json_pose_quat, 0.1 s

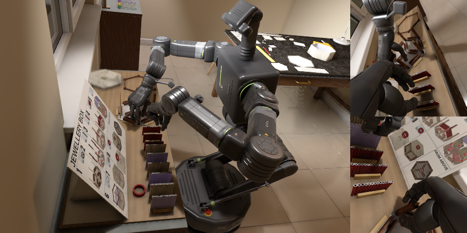R 489 25 62, 1 3 -100, 70 71 3, 25, tips 15 27 125, 24 67 126, 6 67 125, -10 40 62, -22 40 56. L 419 174 137, 0 0 -100, -26 97 0, 20, tips 15 -29 124, 23 -64 125, 6 -64 125, -10 -40 66, -22 -40 60. Base. Camera 585 923 775, -22 -76 -61, -98 17 14
{"right": {"position": [0.489, 0.025, 0.062], "rotation": [0.002, -0.381, -0.925, -0.016], "gripper": 0.025, "thumb": [0.015, 0.027, 0.125], "index": [0.024, 0.067, 0.126], "middle": [0.006, 0.067, 0.125], "ring": [-0.010, 0.040, 0.062], "little": [-0.022, 0.040, 0.056]}, "left": {"position": [0.419, 0.174, 0.137], "rotation": [0.000, -0.132, 0.991, -0.001], "gripper": 0.020, "thumb": [0.015, -0.029, 0.124], "index": [0.023, -0.064, 0.125], "middle": [0.006, -0.064, 0.125], "ring": [-0.010, -0.040, 0.066], "little": [-0.022, -0.040, 0.060]}, "base": [0.000, 0.000, 0.000]}

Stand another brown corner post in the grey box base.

{"right": {"position": [0.489, 0.025, 0.063], "gripper": 0.031, "thumb": [0.015, 0.024, 0.125], "index": [0.024, 0.070, 0.126], "middle": [0.006, 0.071, 0.125], "ring": [-0.010, 0.040, 0.064], "little": [-0.022, 0.040, 0.058]}, "left": {"gripper": 0.019, "ring": [-0.010, -0.040, 0.065], "little": [-0.021, -0.040, 0.059]}}
